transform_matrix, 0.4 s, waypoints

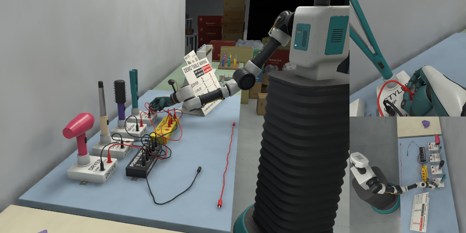R 656 -410 855, 79 13 -60, 18 -98 1, 2, tips 19 34 107, 18 57 108, 6 45 62, -10 43 56, -22 42 51. Base. Camera 994 1087 1379, -29 -89 -34, -95 30 0
matrix: 0.588 0.176 0.789 0.656 0.117 -0.984 0.133 -0.410 0.800 0.014 -0.599 0.855; gripper: 0.002; thumb: 0.019 0.034 0.107; index: 0.018 0.057 0.108; middle: 0.006 0.045 0.062; ring: -0.010 0.043 0.056; little: -0.022 0.042 0.051
base: 0.000 0.000 0.000

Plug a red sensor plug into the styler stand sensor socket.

matrix: 0.588 0.176 0.789 0.649 0.116 -0.984 0.133 -0.411 0.800 0.013 -0.599 0.854; gripper: 0.000; thumb: 0.018 0.041 0.103; index: 0.019 0.051 0.105; middle: 0.006 0.045 0.063; ring: -0.010 0.044 0.056
